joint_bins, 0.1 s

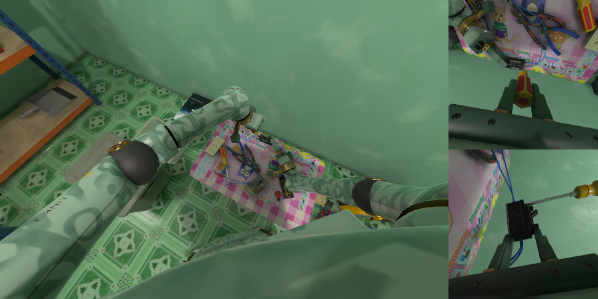R joints 34 34 -64 51 47 79 29, 541 -341 354, 100 7 1, -4 44 90, 38. L joints 85 -15 -81 54 79 -69 -145, 575 -219 494, 5 -44 -89, 78 58 -24, 25. Torso joints 18. Camera 298 -17 1013, 38 -11 -92, -29 -96 0

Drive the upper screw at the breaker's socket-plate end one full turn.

128 128 128 129 128 128 128 66 130 128 127 129 130 128 163 36 127
